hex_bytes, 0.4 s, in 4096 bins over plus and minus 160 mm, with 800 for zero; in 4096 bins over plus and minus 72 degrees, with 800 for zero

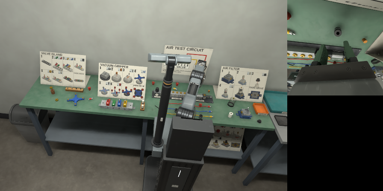R 560 1214 1527, 0 100 0, 97 0 25, 46. Base. Camera 1323, 4 68 73, 100 -5 0

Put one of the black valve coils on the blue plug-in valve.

81F8939C37FE8008ED818800800800
